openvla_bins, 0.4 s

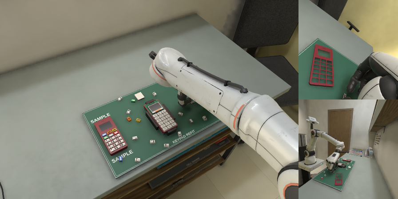R 162 8 865, 1 61 79, 89 -37 27, 3, tips 25 48 154, 26 83 156, 9 62 103, -14 57 92, -30 56 83. Base. Camera 688, 5 -63 -77

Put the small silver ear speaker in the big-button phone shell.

130 131 132 128 128 128 7 128 130 128 128 129 128 128 128 128 128 128 128 128 128 129 128 128 128
